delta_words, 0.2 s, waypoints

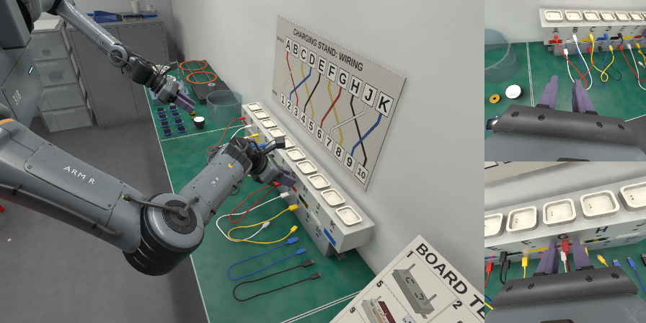R 138 587 672, 72 64 27, 35 0 -94, 30. L -191 527 1011, 77 64 1, 1 0 -100, 30. Base. Camera 713, 0 61 79, 100 -1 0

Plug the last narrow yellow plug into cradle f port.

R left 10 up 10 near 10 ccw 1 L up 1 B500500500
